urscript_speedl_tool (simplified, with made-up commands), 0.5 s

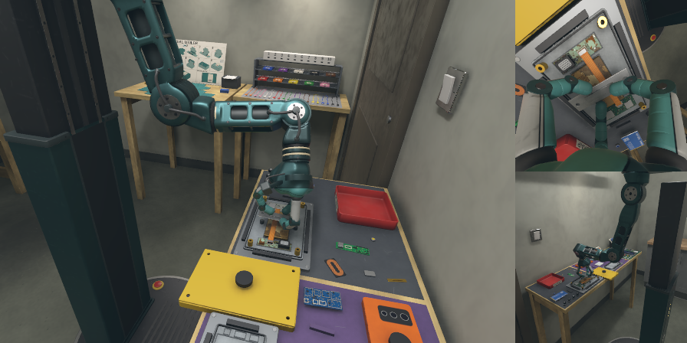R 76 418 543, -16 99 4, -28 -9 95, 29, tips 0 -23 136, 19 11 135, -20 12 136. Base. Camera 1305, 3 48 88, 100 -6 0

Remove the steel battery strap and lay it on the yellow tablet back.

speedl(in_tool([0.068, -0.125, -0.005, -0.14, 0.04, 0.34]), a=5)
rq_move(209)
set_thumb([0.000, 0.000, 0.000])
set_index([0.000, 0.000, 0.000])
set_middle([0.000, 0.000, 0.000])
set_base([0.000, 0.000, 0.000])
